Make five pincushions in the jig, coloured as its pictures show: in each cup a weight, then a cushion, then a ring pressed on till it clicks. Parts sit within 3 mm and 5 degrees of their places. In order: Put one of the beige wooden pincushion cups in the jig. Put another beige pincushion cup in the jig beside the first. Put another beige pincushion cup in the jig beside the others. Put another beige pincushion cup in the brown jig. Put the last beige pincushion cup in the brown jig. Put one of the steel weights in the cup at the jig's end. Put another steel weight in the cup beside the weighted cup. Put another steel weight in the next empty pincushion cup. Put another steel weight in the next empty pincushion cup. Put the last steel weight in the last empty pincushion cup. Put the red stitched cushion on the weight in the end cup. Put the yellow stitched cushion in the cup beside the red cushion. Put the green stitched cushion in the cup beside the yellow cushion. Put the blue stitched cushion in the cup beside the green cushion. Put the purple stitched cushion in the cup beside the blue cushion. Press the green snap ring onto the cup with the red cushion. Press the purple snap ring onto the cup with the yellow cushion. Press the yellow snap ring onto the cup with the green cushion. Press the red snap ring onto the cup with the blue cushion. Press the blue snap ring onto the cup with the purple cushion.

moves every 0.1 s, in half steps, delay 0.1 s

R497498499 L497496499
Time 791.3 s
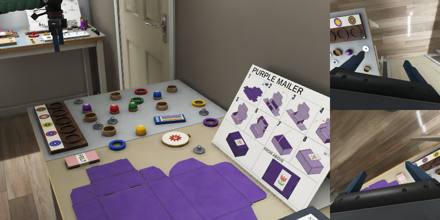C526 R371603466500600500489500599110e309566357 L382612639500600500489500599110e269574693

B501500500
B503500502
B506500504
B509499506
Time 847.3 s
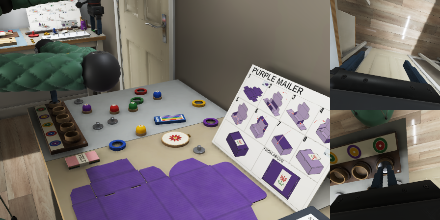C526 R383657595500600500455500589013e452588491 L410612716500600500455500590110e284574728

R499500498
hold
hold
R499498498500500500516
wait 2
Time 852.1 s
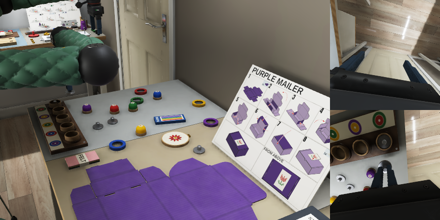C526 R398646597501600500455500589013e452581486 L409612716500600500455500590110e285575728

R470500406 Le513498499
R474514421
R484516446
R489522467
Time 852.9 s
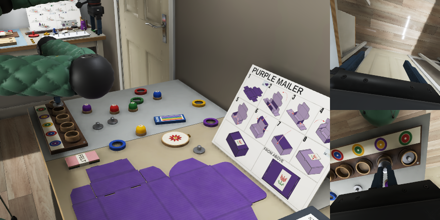C526 R391650577500600500455500589013e451583468 L410612716500600500455500590110e284574728

R499498498
hold
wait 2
R497504499
R496512497
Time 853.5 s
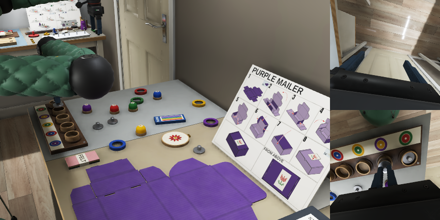C526 R392650577500600500455500589013e451584468 L410612716500600500455500590110e284574728

R498518496
R498520496
R499520498
R499520498
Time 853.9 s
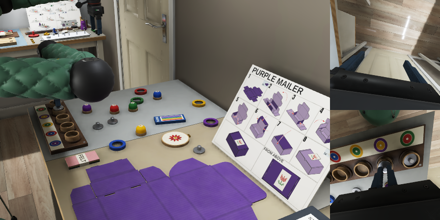C526 R391654577500600500455500589013e451586468 L409612716500600500455500590110e284574728

R499514498
R499508498
R499502498
hold
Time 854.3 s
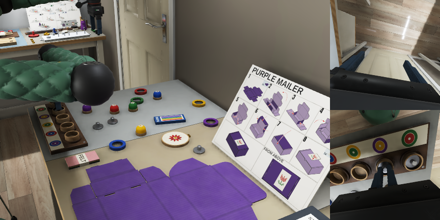C526 R391658577500600500455500589013e451589468 L410612716500600500455500590110e284574728

hold
hold
hold
R499496498500500500517
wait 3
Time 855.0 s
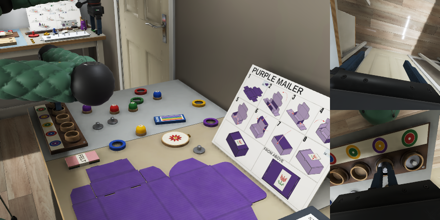C526 R391658577500600500455500589025e451589468 L409612716500600500455500590110e284574728

R498494496
R500484496
R505472496
R527462492
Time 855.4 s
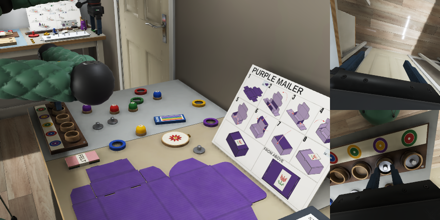C526 R391657577500600500455500589030e451588468 L410612716500600500455500590110e284574728

R553462486
R578470479
R594484474
R602494472e487498433
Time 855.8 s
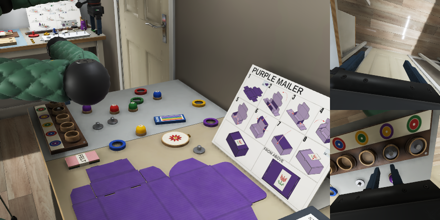C526 R404650574500600500455500589030e450584460 L409612716500600500455500590110e285574728

R603498474e486500447
R604496476e488500450
R603496474e489504461
R603498474e489502463
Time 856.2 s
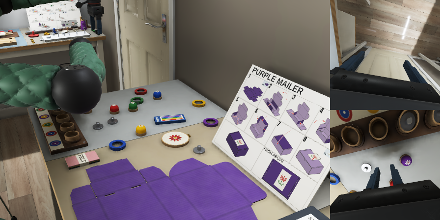C526 R426649569500600500455500589030e447584447 L410612716500600500455500589110e284575728

R600504473e491504471
R580512478
R558512486
R531520490
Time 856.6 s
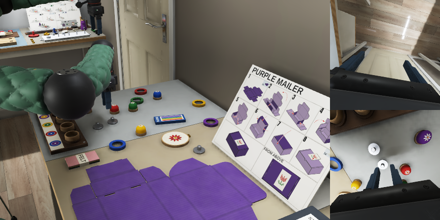C526 R445651565500600500455500589030e444584439 L410612716500600500455500590110e284575728

R513514494
R501506497502500499500
R499502498
R499500498
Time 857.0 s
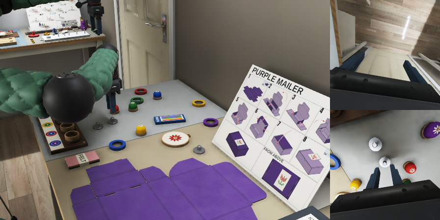C526 R447654564500600500455500589030e444586438 L409612716500600500455500590110e284575728

R499500498
hold
hold
hold
R496514497
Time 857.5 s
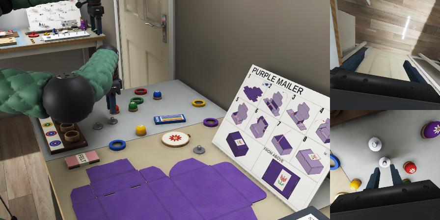C526 R448654564500600500455500589030e444586438 L410612716500600500455500590110e284575728

R496530495
R498536496
R501528497
R499518498
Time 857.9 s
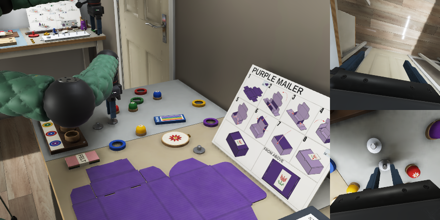C526 R447660564500600500455500589030e444588438 L410612716500600500455500590110e284575728

R498510496
hold
R499498498
R499496498500500500471
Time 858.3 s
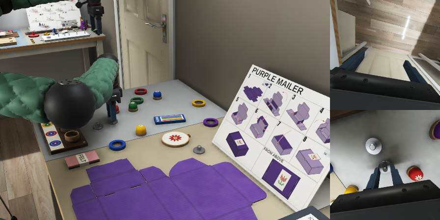C526 R447663563500600500455500589030e444590438 L409612716500600500455500590110e284575728

hold
R499498498
hold
R499496498
R499484498
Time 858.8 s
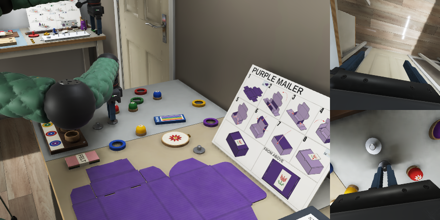C526 R447663564500600500455500589013e444590438 L409612716500600500455500590110e284575728

R497468499
R490448498
R479436497e502474504
R455430494e501470502 Le514494498
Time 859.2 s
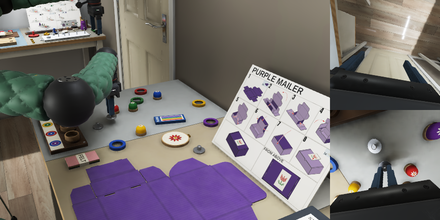C526 R446655564500600500455500589013e444588438 L410612716500600500455500590110e284575728

R430442493e501476502
R412466490e502492504
R407480490e503494512
R402494488
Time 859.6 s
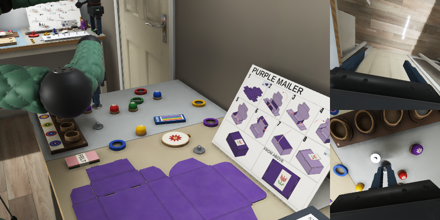C526 R434646563500600500455500589013e443582437 L409612716500600500455500590110e284574728

R400496489
R398500490
R403502490e509504529
R423510492e508506527
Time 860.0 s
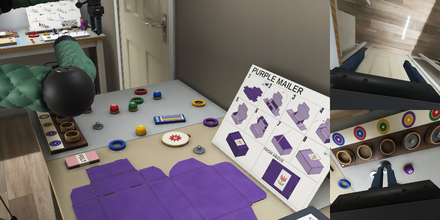C526 R410646561500600500455500589013e444582439 L409612716500600500455500590110e284573728

R444516493e507512523
R469520495
R485514496
R495506498
